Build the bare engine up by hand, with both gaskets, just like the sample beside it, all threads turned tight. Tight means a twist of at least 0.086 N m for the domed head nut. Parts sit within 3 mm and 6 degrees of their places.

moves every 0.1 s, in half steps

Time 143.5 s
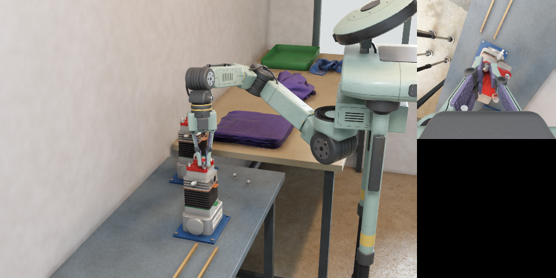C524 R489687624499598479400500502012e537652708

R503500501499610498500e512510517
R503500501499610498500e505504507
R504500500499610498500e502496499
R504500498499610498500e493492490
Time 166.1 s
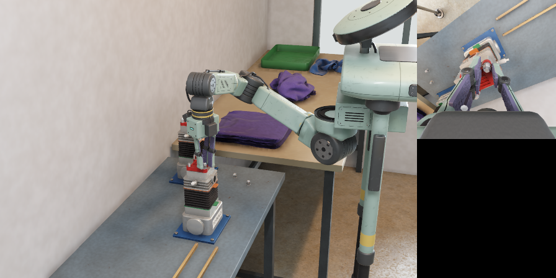C524 R490688623500600500431500428020e527655700

R500500500500388500500e503496501
R500500500500384500500e497506499
R500500500500386500500e501500502
R500500500500386500500e503496501
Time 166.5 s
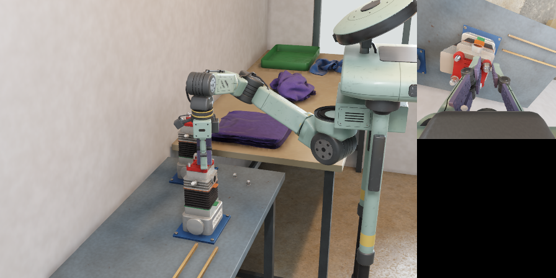C524 R490688623500600500505500400020e527655700

R500500500500394500480e503496501
R500500500500436500500
R500500500500484500500
R500500500500544500500e512480502
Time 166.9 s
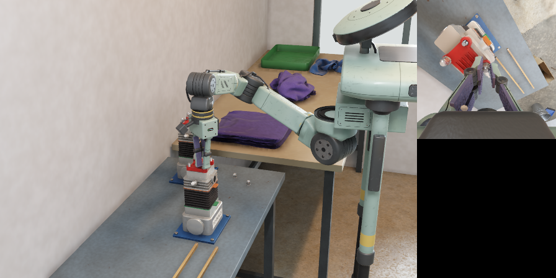C524 R490688623500600500551500414013e527655700

R499500503500590500500
R499500503500610500500e529452501
R499500503500614500500e520466500
R501500502500614500500e511480500
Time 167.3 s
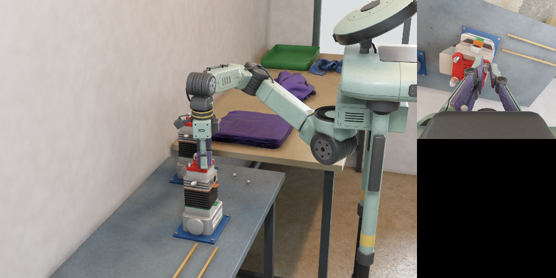C524 R490688623500600500482500402012e531648701

R501500502502614499500e502496499
R501500502502616499500e502496499
R501500502502616499500e500500500
R501500502500616500500e498502501
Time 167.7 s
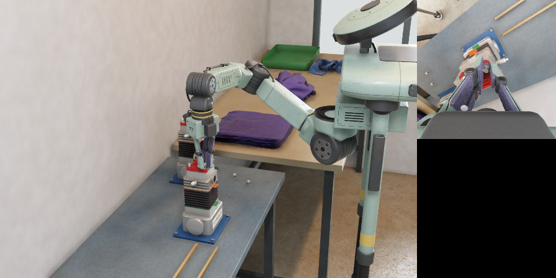C524 R489688623500600500416500446012e532647700

R503500501500616500500e502498499
R503500501500616500500e500500500
R503500501500614500500e502498499
R503500501500614500500e500500500
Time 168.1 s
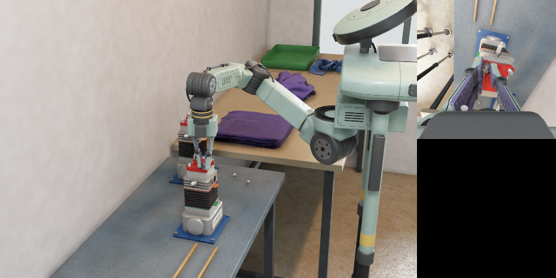C524 R489688623499600500403499524012e532647701

R503500501499616498500e500502500
R503500501499612498500e502496499
R502500499500614500500e497500499
R502498499500614500500e500498500
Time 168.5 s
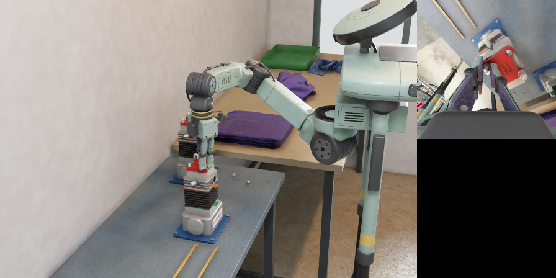C524 R489688623500600500453500588012e532646701

R502498499500612500500e499500498
R502498499500600500500e499502498
R502498499500586500500e496506500
R501498497500580500500
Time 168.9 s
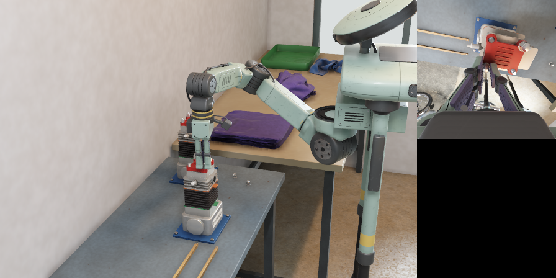C524 R490688623500600501524499597012e532647701

R501498497500578500500e498502501
R499498498498582501500
R499498498498580501500e501502502
R500500500500582500500e500502500
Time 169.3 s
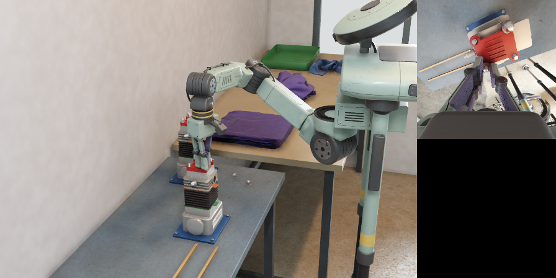C524 R490688623500600500572500569012e532646701

R500500500500574500500
R500500500500546500500
R500500500500520500500
hold
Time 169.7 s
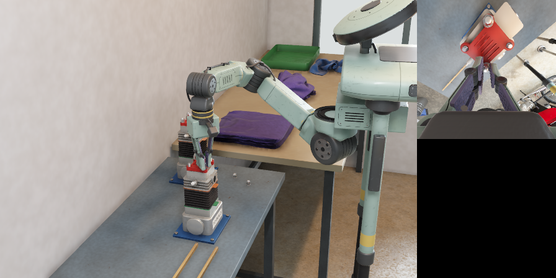C524 R490688623500600500592500540011e533645700

hold
hold
R500500500500500500515
hold
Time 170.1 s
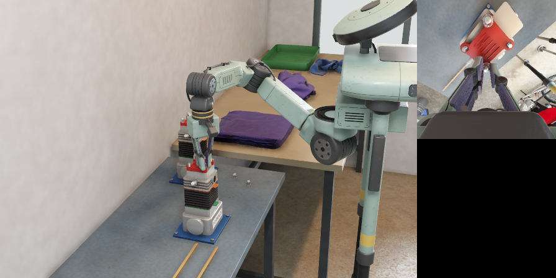C524 R490688623500600500592500540015e533645700

hold
hold
hold
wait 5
R500494500
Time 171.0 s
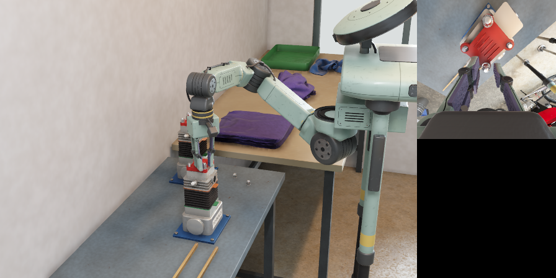C524 R490688623500600500592500540027e533645700

R501486502500498500500
R503474512499490503500
R506464528501482506510
R512460549501470508500
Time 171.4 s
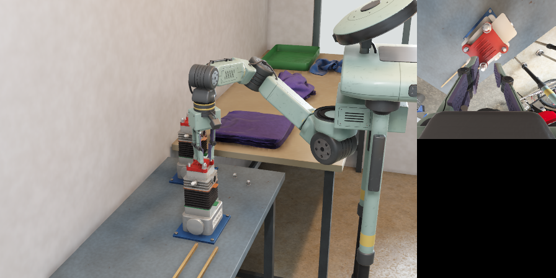C524 R491682627497600500588502548031e535644702

R518462566504460509500
R521476585505452511500
R523490599507446512500e556542570
R525504605509444511500e576534570
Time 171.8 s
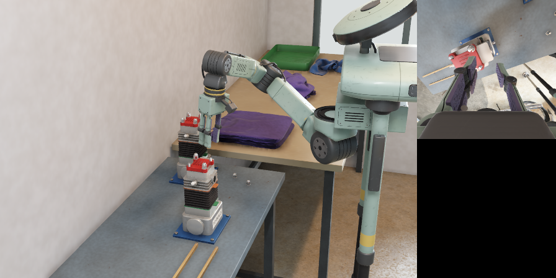C524 R495678645488599501565507576037e544651714

R528512606511444511500e600514566
R529522607514442507500e608512560
R527528604514444503500e603514547
R526538602514444498500e602520541
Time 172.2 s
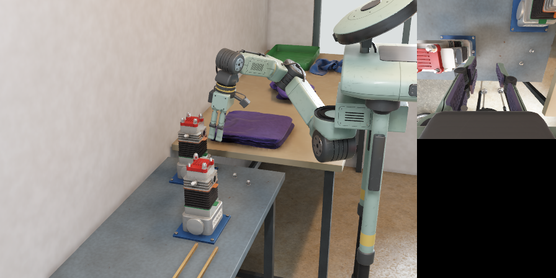C524 R501683668482598504528501596037e566655727

R525542600514444496500e594522532
R526548597515442494500e591522524
R526552596511442491500e588518517
R524558592509444490500e575526513
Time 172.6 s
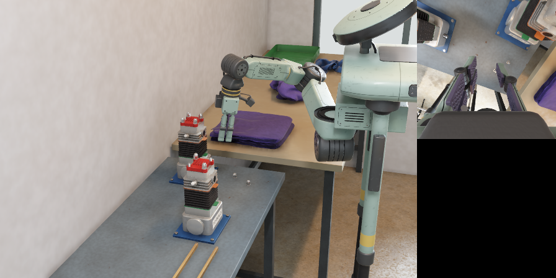C524 R507693688485599505487493599037e586660732

R524564587507444491500e567528510
R522572582506442489500e560530509
R521574574504442489500e545544509
R519584570504442489500e533562510
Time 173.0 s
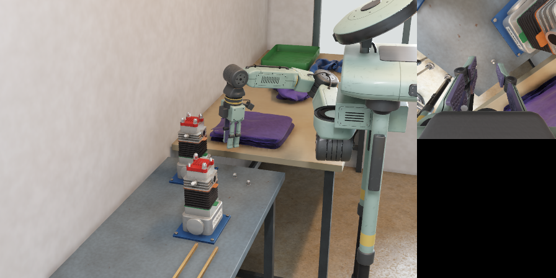C524 R512708705491600503448493585037e598667734

R518590562502442490500e525568509
R516596552502442488500e518568507
R511596541501444491500e512556503
R508586529499452494500
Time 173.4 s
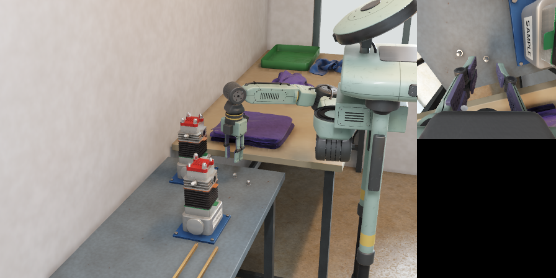C524 R515729715497600501418497557037e603681736

R507572521499460494500
R503550512500472496500
R501532506501482497500
R501514502
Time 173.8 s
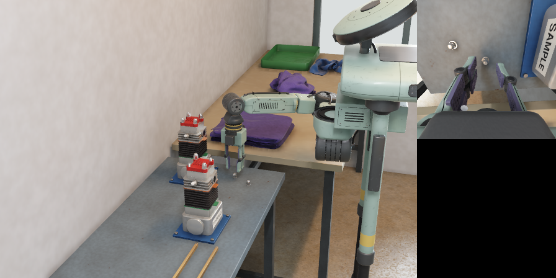C524 R515738718500600500409500541037e603688736

R500504500500498500500
hold
hold
R500508500
R500516500
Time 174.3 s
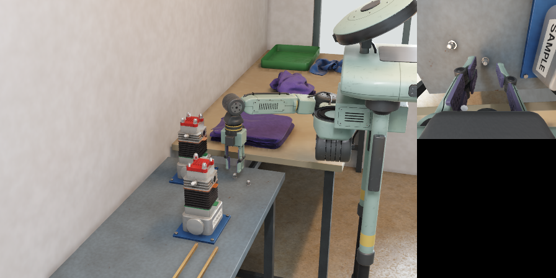C524 R515739718500600500409500541037e603689736

R500528500
R500532500
R500528500
R500518500
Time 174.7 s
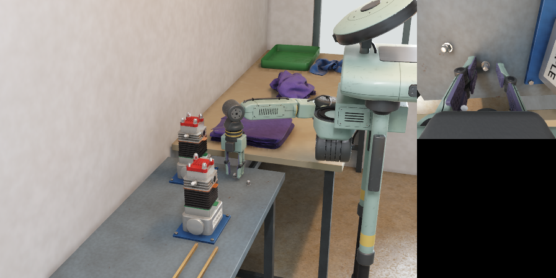C524 R515745718500600500409500541037e604692736

R500508500
hold
hold
R500500500500500500464
hold
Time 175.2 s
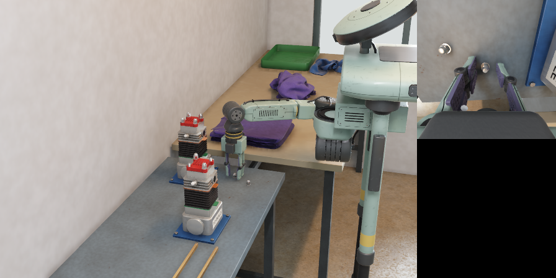C524 R515746718500600500409500541036e604693736

hold
hold
hold
hold
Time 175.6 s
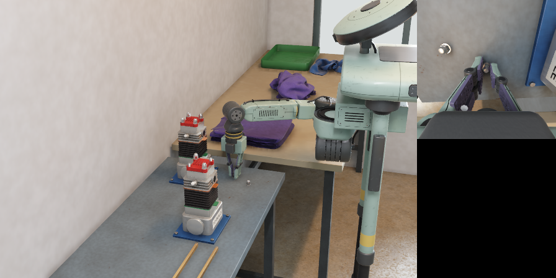C524 R515746718500600500409500541013e604693736

hold
hold
hold
hold
R499494498500498500500
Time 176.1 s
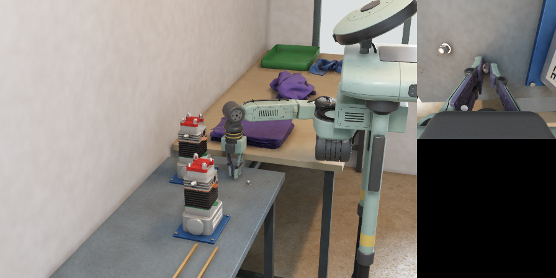C524 R515746718500600500409500541012e604693736

R500484496500494500500e498484501
R498468486500484500500
R494452476500472500500
R490434461500456500500
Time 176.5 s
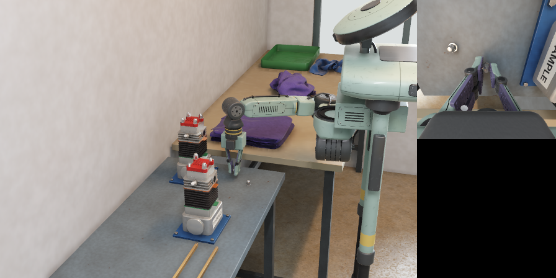C524 R515740715500600500405500530012e602689736

R486420447500442500500
R483414435500432500500e462420499
R483414429499428498500e455416496
R480412424499424498500e450418491
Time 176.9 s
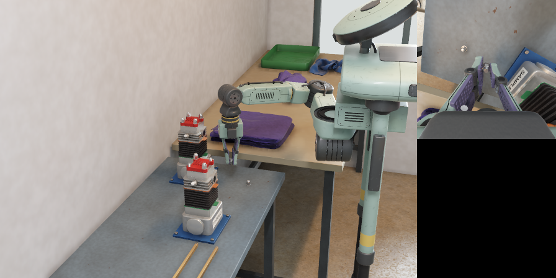C524 R512722702500600501401500484012e594675736

R479418420497424499500e446428486
R479422415498422501500e439444485
R478426414498422501500e428468485
R477428410500424500500e420468480
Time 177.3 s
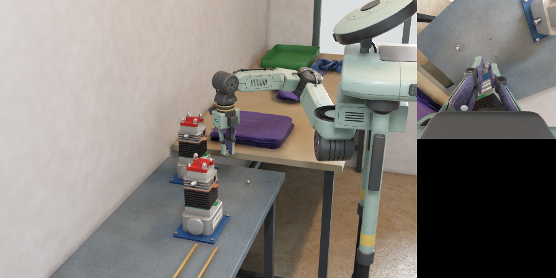C524 R507706685500600500425500433012e581664733

R477432410499426498500e428446470
R478436407499426498500e428446463
R476440404498424501500e418466461
R474444398498422501500e406480458
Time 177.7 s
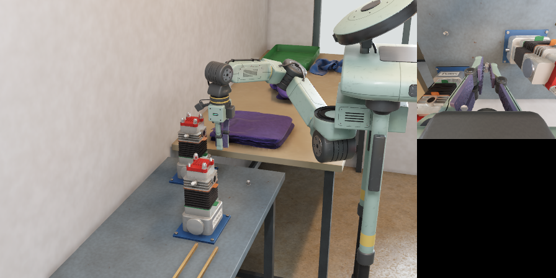C524 R502692665500600501471501404012e565654726

R474450398498424501500e403486450
R476464404500428500500e408492448
R478474407500432500500e415494445
R480488424500446500500e432500453
